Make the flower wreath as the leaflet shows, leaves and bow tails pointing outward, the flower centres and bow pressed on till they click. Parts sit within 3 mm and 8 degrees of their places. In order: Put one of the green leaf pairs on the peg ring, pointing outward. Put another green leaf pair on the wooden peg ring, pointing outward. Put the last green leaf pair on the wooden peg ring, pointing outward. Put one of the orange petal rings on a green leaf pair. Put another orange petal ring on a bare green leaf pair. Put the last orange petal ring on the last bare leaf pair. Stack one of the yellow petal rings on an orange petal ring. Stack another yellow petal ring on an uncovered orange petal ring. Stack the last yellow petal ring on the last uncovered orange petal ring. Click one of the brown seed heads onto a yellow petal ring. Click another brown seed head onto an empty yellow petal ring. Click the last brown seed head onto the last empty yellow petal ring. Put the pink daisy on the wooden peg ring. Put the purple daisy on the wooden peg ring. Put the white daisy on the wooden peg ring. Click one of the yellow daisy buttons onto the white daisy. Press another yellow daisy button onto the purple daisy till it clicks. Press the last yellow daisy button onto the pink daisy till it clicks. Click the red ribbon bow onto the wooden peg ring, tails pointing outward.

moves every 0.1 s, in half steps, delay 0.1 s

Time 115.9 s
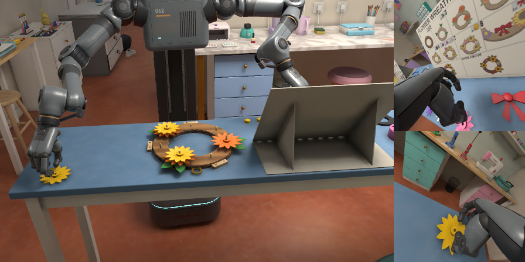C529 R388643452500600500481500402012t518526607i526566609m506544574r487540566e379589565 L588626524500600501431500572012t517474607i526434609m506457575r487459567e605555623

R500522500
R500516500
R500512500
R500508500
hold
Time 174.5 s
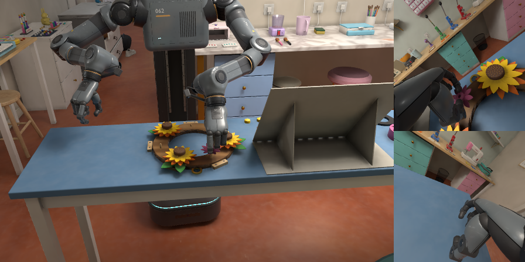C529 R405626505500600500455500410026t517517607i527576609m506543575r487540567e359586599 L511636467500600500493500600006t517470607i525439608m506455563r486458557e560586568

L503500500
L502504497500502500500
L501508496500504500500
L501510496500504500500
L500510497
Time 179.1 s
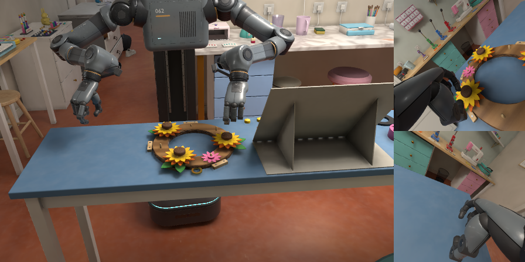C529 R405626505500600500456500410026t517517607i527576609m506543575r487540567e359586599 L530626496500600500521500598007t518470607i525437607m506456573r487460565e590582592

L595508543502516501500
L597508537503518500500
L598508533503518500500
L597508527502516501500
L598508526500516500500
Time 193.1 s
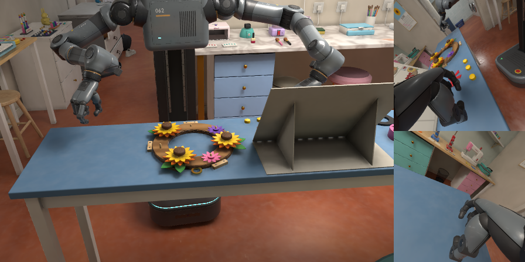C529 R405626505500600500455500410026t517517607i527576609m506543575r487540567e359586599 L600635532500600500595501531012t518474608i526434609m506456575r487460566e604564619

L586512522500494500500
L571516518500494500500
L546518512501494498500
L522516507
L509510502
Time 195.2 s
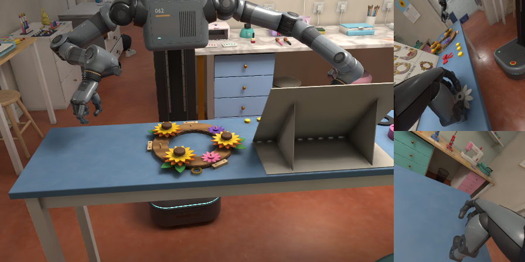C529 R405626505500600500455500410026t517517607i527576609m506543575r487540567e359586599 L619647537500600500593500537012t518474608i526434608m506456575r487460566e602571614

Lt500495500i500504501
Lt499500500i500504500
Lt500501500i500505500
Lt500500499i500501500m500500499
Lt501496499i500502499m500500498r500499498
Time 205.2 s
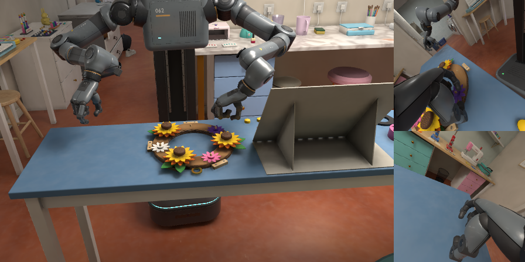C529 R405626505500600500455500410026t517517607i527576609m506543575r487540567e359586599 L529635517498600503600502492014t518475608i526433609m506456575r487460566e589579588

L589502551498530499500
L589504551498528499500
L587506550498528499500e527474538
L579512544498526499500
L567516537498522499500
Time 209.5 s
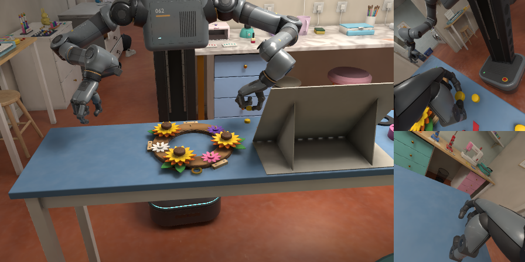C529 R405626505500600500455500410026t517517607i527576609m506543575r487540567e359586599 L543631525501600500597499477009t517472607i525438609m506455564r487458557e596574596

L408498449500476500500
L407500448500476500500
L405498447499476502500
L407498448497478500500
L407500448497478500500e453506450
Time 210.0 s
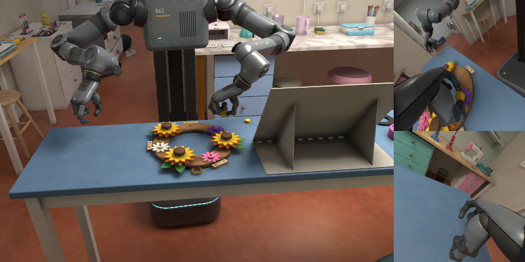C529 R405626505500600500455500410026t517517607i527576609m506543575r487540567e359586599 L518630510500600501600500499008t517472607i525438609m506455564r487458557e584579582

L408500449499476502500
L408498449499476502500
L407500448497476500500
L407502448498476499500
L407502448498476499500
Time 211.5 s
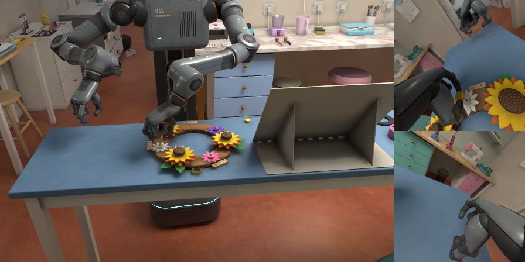C529 R405626505500600500455500410026t517517607i527576609m506543575r487540567e359586599 L468634482500600501591500542008t517472607i525438609m506455564r487458557e546581560

L501512498
L500518500
L500520500
L500516500
L501512498
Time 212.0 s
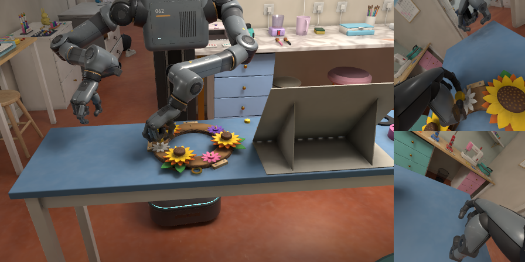C529 R405626505500600500455500410026t517517607i527576609m506543575r487540567e359586599 L468638482500600500591500542008t517472607i525438609m506455564r487458557e545582561

L501512498
L500512500
L499510502
L499510502
hold
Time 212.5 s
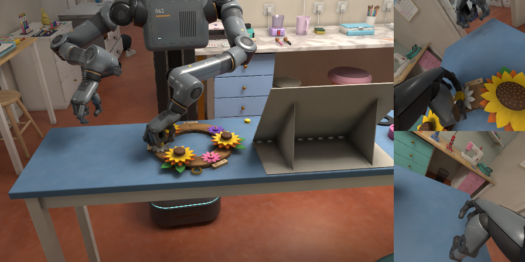C529 R405626505500600500455500410026t517517607i527576609m506543575r487540567e359586599 L468641482500600500591500542008t517472607i525438609m506455564r487458557e544583561

hold
hold
L500504500t502489496i499511494
L500508500t503485494i499515492
L502512501t503484494r500499500
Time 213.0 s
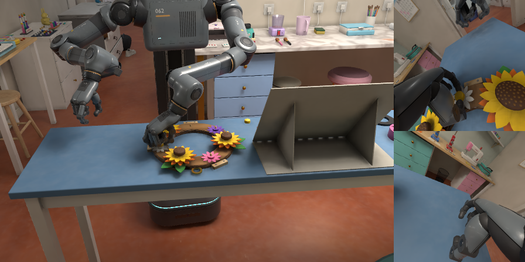C529 R405626505500600500455500410026t517517607i527576609m506543575r487540567e359586599 L468641482500600500591500542008t517471607i525438609m506455564r487458557e544583561

L502516501i499515491
L503516500
L503518500i499515492
hold
hold
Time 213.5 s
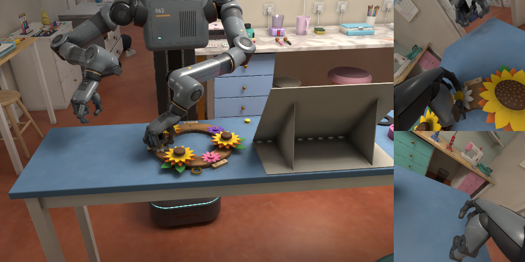C529 R405626506500600500455500410026t517517607i527576609m506543575r487540567e359586599 L468642482499600500591501542007t516471606i525439608m506455564r486457557e543584561

L502510501
L500502500t503489497i499512495
L500502500t501496499i500504499
Lt500500499i500500499
Lt500501499i500499499
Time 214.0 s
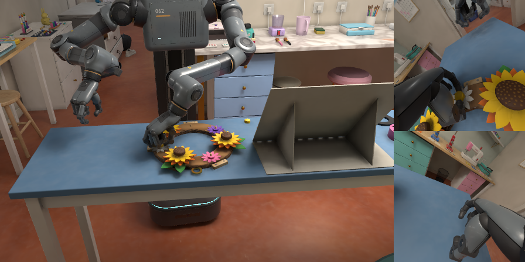C529 R405626505500600500455500410026t517517607i527576609m506543575r487540567e359586599 L468642482500600500591500542008t516471607i525438608m506455564r486457557e544584561

Lt500502499i500498499
Lt500503500i500498500
Lt500504500i500496500
Lt500504501
Lt500502500i500497500m500501502r500501502
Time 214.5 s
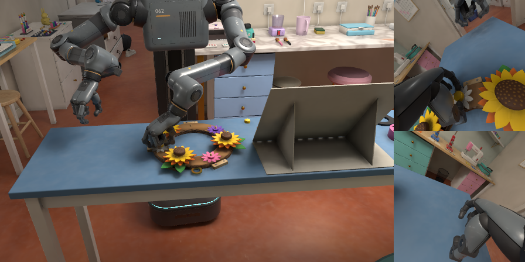C529 R405626505500600500455500410026t517517607i527576609m506543575r487540567e359586599 L468643482500600500591500542014t516476606i526434608m506455564r486457557e543584561

Lt501500501i500498501m500500506r500502506
L500498500i500498501m500501507r500503507
L500490500m500501507r500501506e505490496
L503480502t501500500m500500505r500500504
L520470513
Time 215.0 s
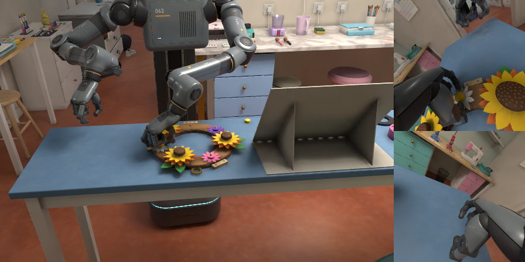C529 R405626505500600500455500410026t517517607i527576609m506543575r487540567e359586599 L468641482500600500591500542016t517476607i526431609m506457572r487460564e544583561

L541464525m500500502r500500502
L566474539m500500501
L583486549t500498500i500502500m500500501
L589496554t500497499i500503499m500500499
L587500555500502500500t500498500i500501500m500500501
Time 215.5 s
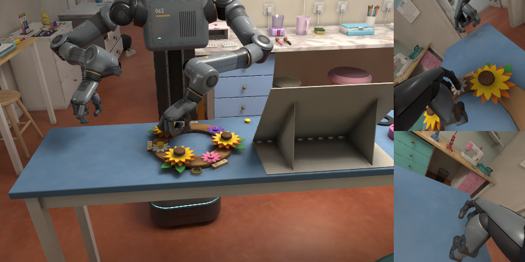C529 R405626505500600500455500410026t517517607i527576609m506543575r487540567e359586599 L483634492500600500591500542015t517476607i526432609m506456575r487459567e561583567

L587502555500504500500t501497499i500503499m500500499r500500499e581494555
L589502554503508500500t500500501i500500501m500500501r500501500
L589502554503510500500
L589502554501510498500r500500501
L588502553501510498500i500499500
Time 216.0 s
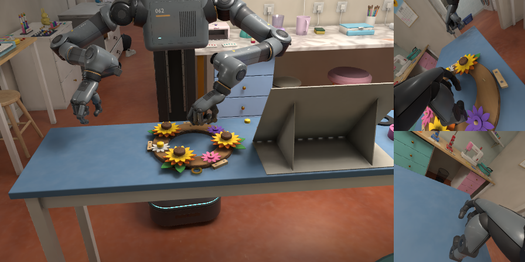C529 R405626505500600500455500410026t517517607i527576609m506543575r487540567e359586599 L507635507500600499593500537012t518474608i526434609m506456575r487460567e583582583

L587502555502510501500
L588502556502510501500
L588502553501510498500
L588504553501508498500
L586506552503508500500e533458562
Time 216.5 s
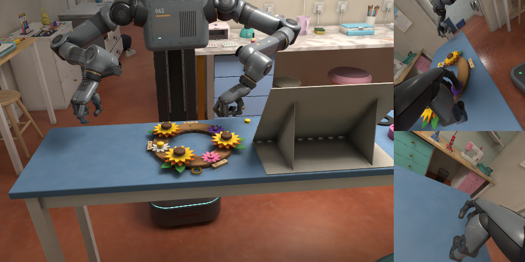C529 R405626505500600500455500410026t517517607i527576609m506543575r487540567e359586599 L534635523500600499596500528013t517474608i526433609m506456575r487460567e599573605

L580512547502508501500
L566516539502508501500
L544520525501506498500
L522518511501504498500
L508512503
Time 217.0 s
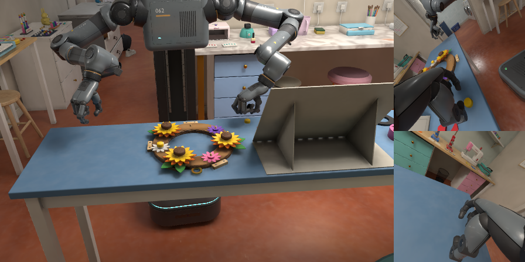C529 R405626505500600500455500410026t517517607i527576609m506543575r487540567e359586599 L548639533500600500597500522013t517474608i526433609m506456575r487460567e603568615

L502504501
hold
hold
L500506500
L501516498
L501522498
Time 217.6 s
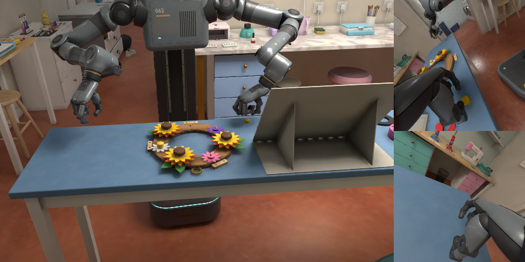C529 R405626505500600500455500410026t517517607i527576609m506543575r487540567e359586599 L549640533500600500598500522013t517474608i526433609m506456575r487460567e603568615

L500524500
L499524502
L500520500
L500514500
L500508500
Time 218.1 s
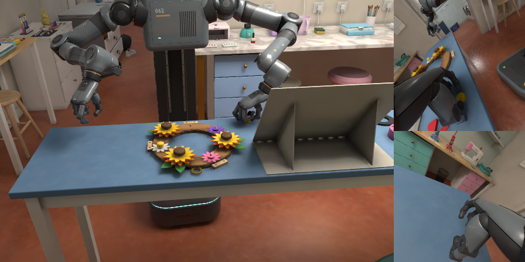C529 R405626505500600500455500410026t517517607i527576609m506543575r487540567e359586599 L549647532500600500598500522013t517474608i526433609m506456575r487460567e602572614

L500504500
hold
hold
Lt500497500i500503500
Lt500495500i500505500
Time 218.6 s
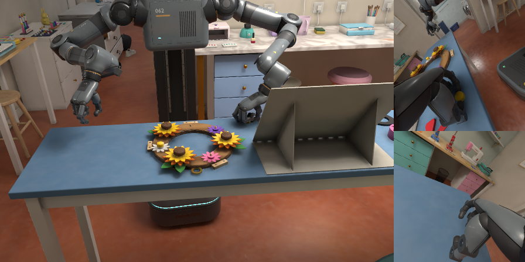C529 R405626505500600500455500410026t517517607i527576609m506543575r487540567e359586599 L549648533500600500598500522012t517474608i526433609m506456575r487460567e602572614

hold
Lt500501500i500501500
Lt500500499i500502499m500500499r500500499
Lt501497498i500504498m500500497r500500497
Lt501494497i500506497
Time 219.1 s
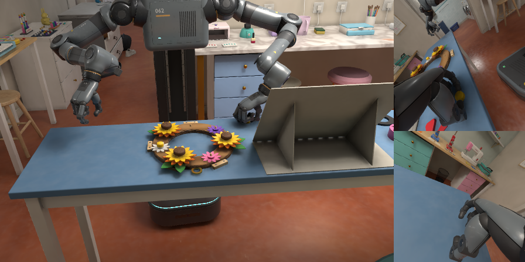C529 R405626505500600500455500410026t517517607i527576609m506543575r487540567e359586599 L549648533500600500598500522009t517472608i525437609m506456574r487460566e602572614

Lm500500497r500500497
Lt501493498i500506498m500500497r500500497
Lm500500497r500500497
Lm500500497r500500497
L500498500m500500497r500500497
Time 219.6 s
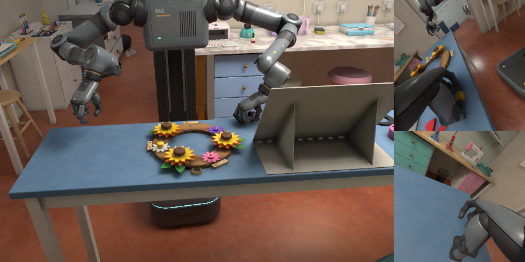C529 R405626505500600500455500410026t517517607i527576609m506543575r487540567e359586599 L549648533500600500598500522007t517471607i525437609m506456569r487460561e602572614

L498488499
L492478494i499507497m500500497r500499497
L475466484
L454460471
L435460457m500499498r500499499
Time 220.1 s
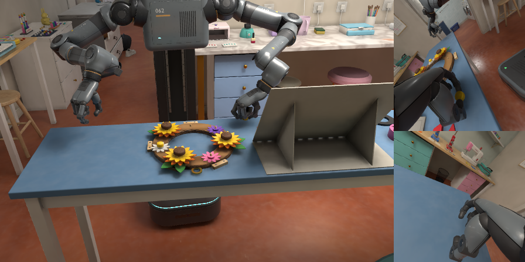C529 R405626505500600500455500410026t517517607i527576609m506543575r487540567e359586599 L543641529500600500598500522007t517471607i525437609m506456565r487459557e601572610

L425464447e477516438
L422466444e470514430
L421466446
L427474451
L438486459499500502500
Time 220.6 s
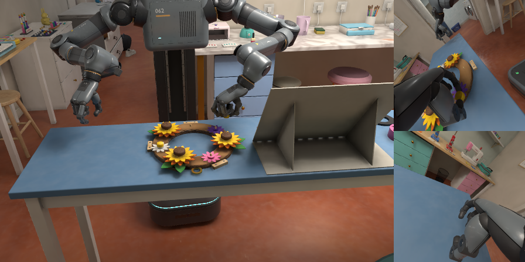C529 R405626505500600500455500410026t517517607i527576609m506543575r487540567e359586599 L524632515501600500598499522008t517471607i525437609m506455564r487458557e594576595

L460502473
L482514487
L495512496
hold
hold
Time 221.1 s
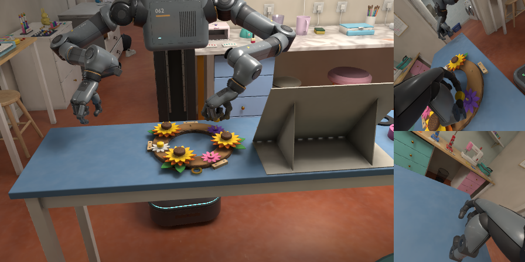C529 R405626505500600500455500410026t517517607i527576609m506543575r487540567e359586599 L517634510500600500598500522008t517471607i525437609m506455564r487458557e588579588

hold
L498506499
L497512500
L498518503
L499520502
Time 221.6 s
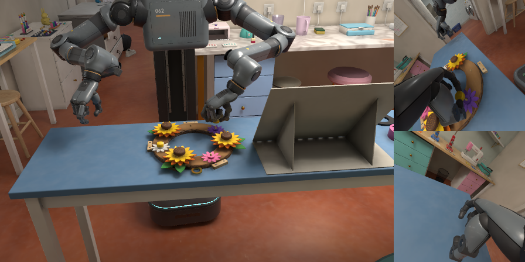C529 R405626505500600500455500410026t517517607i527576609m506543575r487540567e359586599 L516636510500600500598500522008t517471607i525437609m506455564r487458557e588580588

L500518500
L500512500
L500510500
L500510500
L500512500
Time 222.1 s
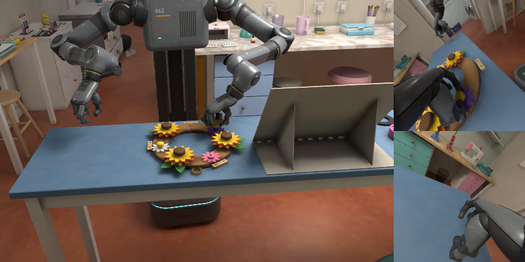C529 R405626505500600500455500410026t517517607i527576609m506543575r487540567e359586599 L516640510500600500598500522008t517471607i525437609m506455564r487458557e587582588

L500510500
hold
L500502500
hold
hold
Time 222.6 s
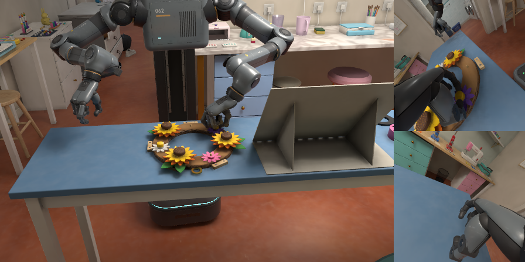C529 R405626505500600500455500410026t517517607i527576609m506543575r487540567e359586599 L516641510500600500598500522008t517471607i525437609m506455564r487458557e587582588

L500504500t501493498i499508496r500499500
L500508500t502487495i499513492
L500512500t503485494i499515491
L500516500
L500518500
L501518498i499515492
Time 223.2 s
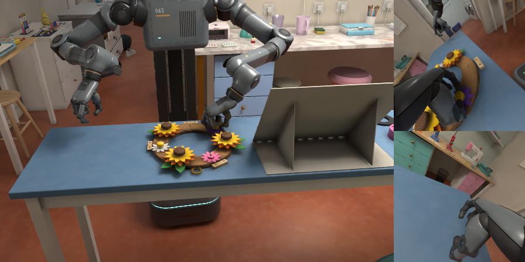C529 R405626505500600500456500410026t517517607i527576609m506543575r487540567e359586599 L516642510500600499598500522008t517471607i525438608m506455564r486457557e587583588

L503518500
L503516500
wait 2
L502508501
L500502500t503488496i499511495
L500502500t501496499i500504498
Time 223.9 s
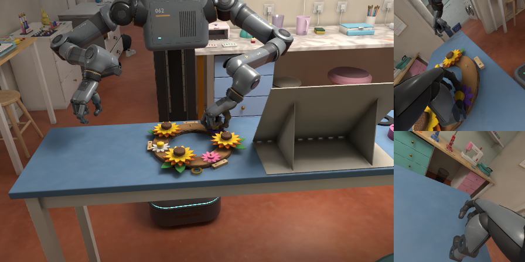C529 R405626505500600500455500410026t517517607i527576609m506543575r487540567e359586599 L516642510500600500598501522008t516471607i525438608m506455564r486457557e587583588

L500502500t500501500i500500499
Lt500502500i500499500
Lt500503500i500498499
Lt500503500i500498500
Lt500503500i500497500
hold
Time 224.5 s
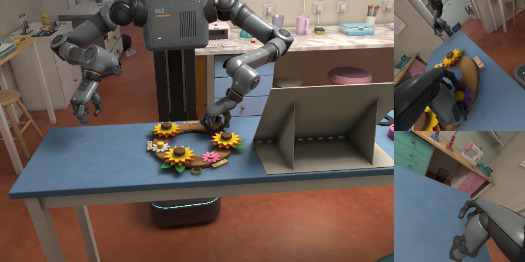C529 R405626505500600500455500410026t517517607i527576609m506543575r487540567e359586599 L516643510500600500598500522013t516475607i526436607m506455564r486457557e587583588

L500498500i500497501m500501505r500502504
L500490500t501500501m500502507r500501505
L503480502t501500501i500498501m500501507r500501505
L522468511500504500500m500500506r500501505
L544462521500506500500i500499501m500499504r500501505
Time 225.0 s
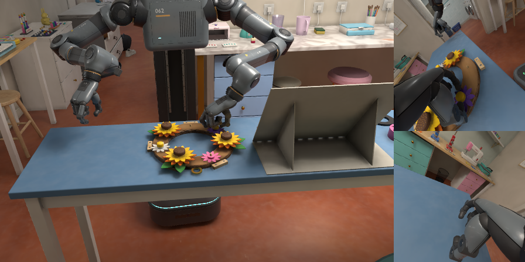C529 R405626505500600500455500410026t517517607i527576609m506543575r487540567e359586599 L517640511500600500598500522015t517476608i526432608m506457571r487459562e588581589

L572472531500510500500
L592488541500512500500m500500501e542466551
L598498543502512501500t501497499i500503499
L599502544503512500500t500498500i500502500m500500501
L599504544501512498500t500496499i500503499m500500499
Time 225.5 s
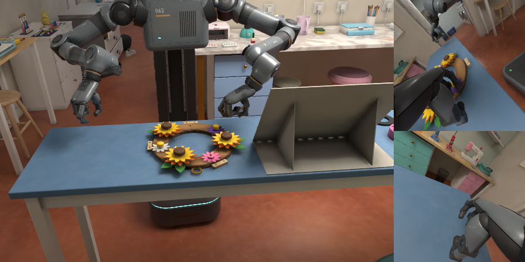C529 R405626505500600500455500410026t517517607i527576609m506543575r487540567e359586599 L536634519500600499599500513015t517476607i526432609m506456574r487459566e597574599

L601502545500512500500t500500501i500500501m500500501
L599502544502512501500t500501500i500499500
L598504543503512500500m500500501e516470539
L587512540501510498500t500501500e511474528
L573516532501508498500e507482520
